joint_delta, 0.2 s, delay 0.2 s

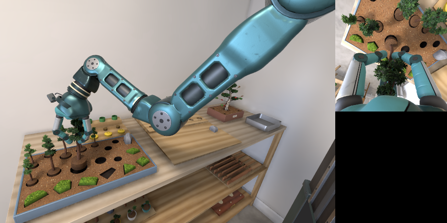R joints -6 30 85 37 -93 120, 570 114 163, 8 1 -100, -29 -96 -3, 13, tips 0 -19 151, 9 5 150, -13 7 150. Torso joints 811. Base. Camera 94 365 477, 46 -81 -37, -84 -53 10

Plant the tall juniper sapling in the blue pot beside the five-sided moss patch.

R500489459499541469487t500506497i498496499m505493496 B500500500
